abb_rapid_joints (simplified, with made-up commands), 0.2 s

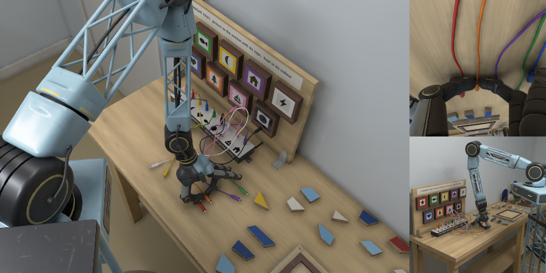R joints 34 69 -7 125 52 -19 -26, 309 -350 6, -24 -27 -93, 50 -86 12, 5, tips 0 -16 157, 30 122 159, 0 12 160, -30 125 156. Torso joints 822. Base. Camera -302 -284 1156, 60 -6 -80, -10 -99 0
MoveAbsJ [34.1,69.0,-6.7,124.5,52.5,-18.5,-26.4], v10, fine, tool0;
g_MoveTo 4.8;
Set_thumb [0.0,-15.9,157.3];
Set_index [30.3,122.1,159.4];
Set_middle [0.0,12.2,160.3];
Set_ring [-30.3,125.2,156.4];
Set_torso [821.7];
Set_base [0.0,0.0,0.0];

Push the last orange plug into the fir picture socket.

MoveAbsJ [34.1,69.2,-6.7,124.4,52.5,-18.7,-26.3], v10, fine, tool0;
g_MoveTo 0.0;
Set_thumb [0.0,-14.1,157.9];
Set_index [30.3,124.5,157.1];
Set_middle [0.0,7.3,158.8];
Set_ring [-30.3,124.2,157.4];
